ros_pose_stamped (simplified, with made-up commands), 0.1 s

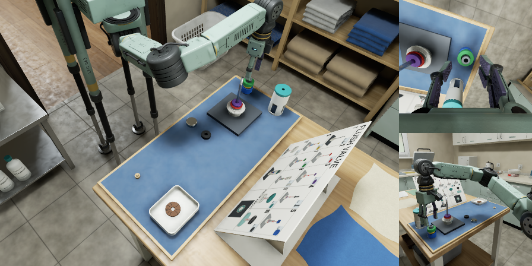R 594 307 125, 0 0 -100, -40 92 0, 59. Base. Camera 1074 -384 804, -44 41 -80, 64 77 5
pose: {position: {x: 0.5940, y: 0.3072, z: 0.1250}, orientation: {x: -0.205, y: 0.979, z: -0.001, w: 0.000}}
gripper: {position: 0.0588}
base: {forward: 0.0000, left: 0.0000, turn_left: 0.000}

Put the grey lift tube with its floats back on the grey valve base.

pose: {position: {x: 0.5940, y: 0.3072, z: 0.1196}, orientation: {x: -0.203, y: 0.979, z: -0.001, w: 0.001}}
base: {forward: 0.0001, left: -0.0001, turn_left: 0.000}
